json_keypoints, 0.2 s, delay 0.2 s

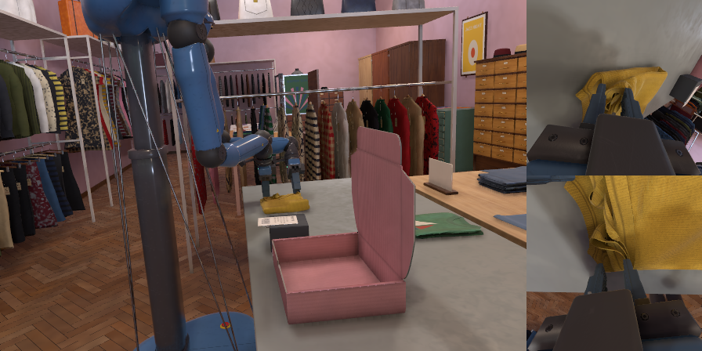R 299 141 53, 1 21 -98, 0 -98 -21, 28. L 430 166 48, 0 -65 -76, 0 -76 65, 27. Base. Camera 203 -1455 430, 5 98 -19, 100 -7 -7
{"right": {"points": [296.9, 115.1, 170.1, 298.8, 164.2, 58.0, 298.7, 117.1, 47.8]}, "left": {"points": [429.9, 243.0, 139.4, 430.1, 147.8, 62.7, 430.0, 183.4, 32.7]}, "base": [0.0, 0.0, 0.000]}

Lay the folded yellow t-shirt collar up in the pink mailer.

{"right": {"points": [295.9, 111.5, 187.9, 298.7, 163.9, 77.4, 298.7, 117.3, 65.7]}, "left": {"points": [432.0, 241.3, 160.0, 431.3, 149.0, 79.2, 431.5, 190.0, 48.5]}, "base": [-0.1, -0.1, 0.000]}
